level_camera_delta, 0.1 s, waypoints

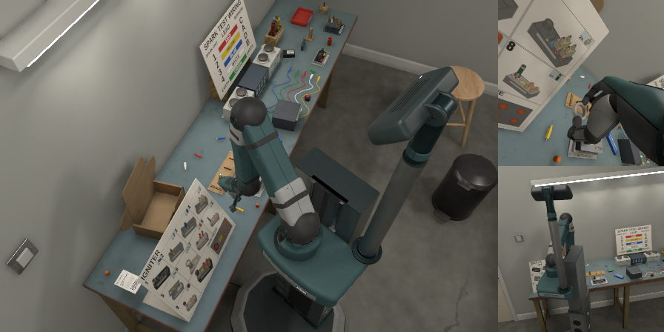R -75 1456 882, 11 99 11, -72 0 69, 16, tips 17 25 107, 18 67 107, 6 45 64. Base. Camera 1614, 0 82 57, 100 0 0

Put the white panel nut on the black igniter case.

R500500501500500500485t500502498i500497500m500500500 B396494572
